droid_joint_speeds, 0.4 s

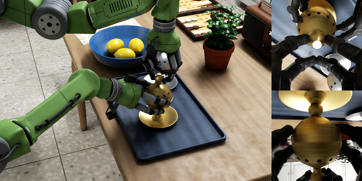R joints -42 -7 -7 110 137 48 112, 495 59 90, 82 28 -50, -33 94 0, 70, tips 19 -43 146, 18 43 147, -18 45 147, -18 -45 147. L joints -16 -1 58 54 121 146 95, 519 77 157, -1 1 -100, -75 67 1, 20, tips 19 18 146, 18 -18 146, -18 -6 141, -18 5 141. Torso joints 735. Camera 267 -811 754, 16 80 -58, 98 -20 -1

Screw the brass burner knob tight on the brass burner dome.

[0.00, 0.01, -0.01, 0.02, 0.00, 0.02, -0.02, 0.44, 0.000, 0.000, 0.000, 0.000, 0.000, 0.000, 0.000, -0.005, 0.000, 0.000, 0.003, 0.000, -0.06, -0.05, 0.37, -0.49, 0.27, -0.35, -1.79, 0.96, 0.000, 0.006, 0.006, 0.000, -0.010, 0.008, 0.000, -0.008, 0.006, 0.000, 0.007, 0.005, -0.005]
